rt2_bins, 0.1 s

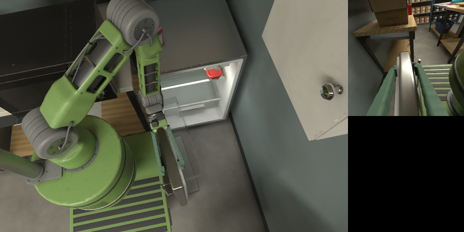R -25 -331 316, -82 -9 -57, -11 99 0, 64. Camera -268 -367 1347, 42 -2 -91, -18 -98 -7

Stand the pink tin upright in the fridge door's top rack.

0 129 128 138 128 128 128 73
